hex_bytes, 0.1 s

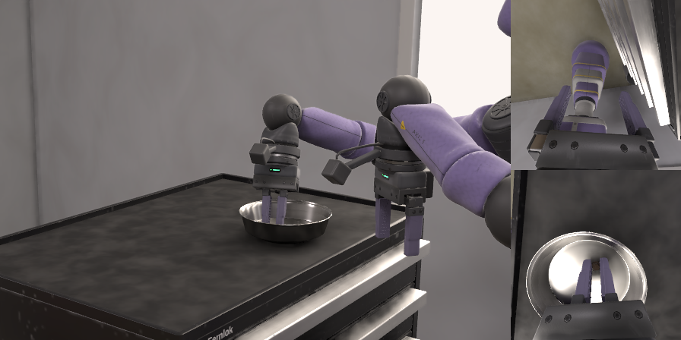R 33 370 1246, -7 93 -35, -98 0 20, 11. L 188 317 1010, 0 100 0, -32 0 95, 68. Camera 1359, 0 22 98, 100 -2 0

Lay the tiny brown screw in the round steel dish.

8008008008008008009DB800800800800800800000
